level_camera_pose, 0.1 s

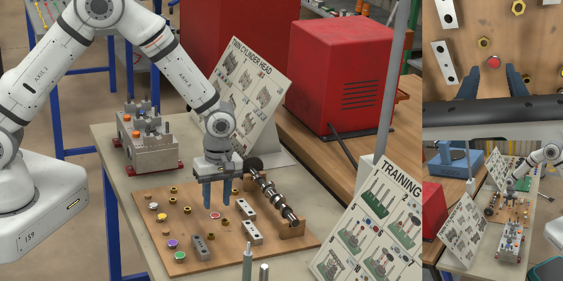R 32 826 1279, -1 100 1, -94 0 -34, 39. Base. Camera 871, 1 46 89, 100 -2 0
R508706570499600501406500466039 B500500500

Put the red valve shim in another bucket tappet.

R508709570500600500406500466039
